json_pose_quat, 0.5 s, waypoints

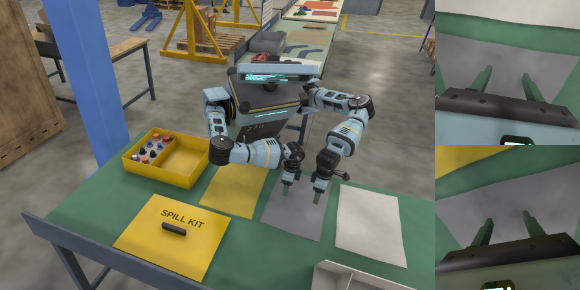R 453 -29 61, -1 0 -100, -74 68 0, 63. L 544 71 71, 0 0 -100, 69 -72 0, 65. Base. Camera 1257 -598 996, -77 23 -59, 29 96 -1
{"right": {"position": [0.453, -0.029, 0.061], "rotation": [0.003, 0.403, -0.915, 0.000], "gripper": 0.063}, "left": {"position": [0.544, 0.071, 0.071], "rotation": [0.001, -0.928, -0.373, 0.001], "gripper": 0.065}, "base": [0.000, 0.000, 0.000]}

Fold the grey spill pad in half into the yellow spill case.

{"right": {"position": [0.453, -0.029, 0.058], "rotation": [0.004, 0.407, -0.914, -0.001]}, "left": {"position": [0.543, 0.070, 0.061], "rotation": [0.001, -0.915, -0.404, 0.001]}}
